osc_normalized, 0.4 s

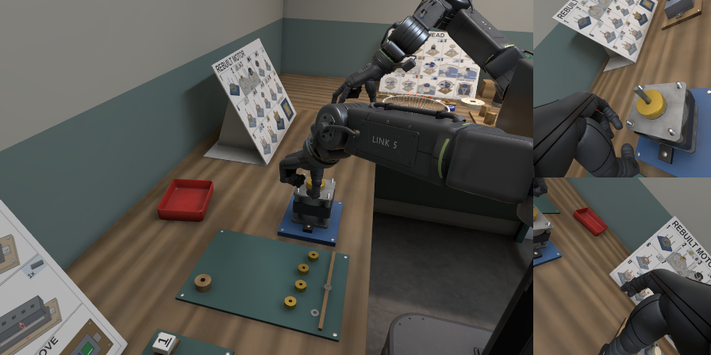R 452 -119 173, 0 0 -100, 98 18 0, 81, tips 13 -11 103, 20 88 105, 6 90 105, -8 34 56, -18 33 50. L 521 194 104, 0 0 -100, -76 65 0, 12, tips 14 -22 91, 15 -57 92, 5 -36 62, -8 -34 56, -18 -32 50. Base. Camera 438 774 482, 23 -83 -51, -96 -27 2

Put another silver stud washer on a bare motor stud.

[-0.001, 0.005, 0.001, 0.000, 0.000, 0.000, -1.00, 0.000, 0.000, 0.000, 0.000, 0.000, 0.000, 0.000, 0.000, 0.000, 0.000, 0.000, 0.000, 0.000, 0.000, 0.000, -0.263, 0.500, -0.188, -0.002, -0.007, -0.428, 0.70, 0.000, 0.000, 0.000, 0.000, 0.000, 0.000, 0.000, 0.000, 0.000, 0.000, 0.000, 0.000, 0.000, 0.000, 0.000, 0.000, 0.000, 0.000]
